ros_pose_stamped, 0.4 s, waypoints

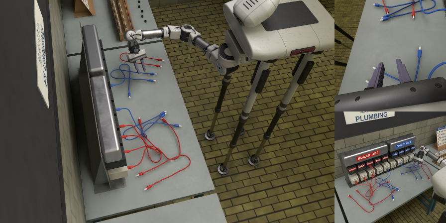R 703 -201 124, -16 61 -77, 96 27 1, 30. Base. Camera 936 1148 1640, -17 -55 -82, -97 25 3
pose: {position: {x: 0.7033, y: -0.2010, z: 0.1237}, orientation: {x: -0.567, y: -0.751, z: -0.209, w: 0.265}}
gripper: {position: 0.0302}
base: {forward: 0.0000, left: 0.0000, turn_left: 0.000}

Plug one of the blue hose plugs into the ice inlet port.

pose: {position: {x: 0.6715, y: -0.2089, z: 0.1067}, orientation: {x: -0.347, y: -0.876, z: -0.123, w: 0.312}}
base: {forward: -0.0001, left: 0.0000, turn_left: 0.000}
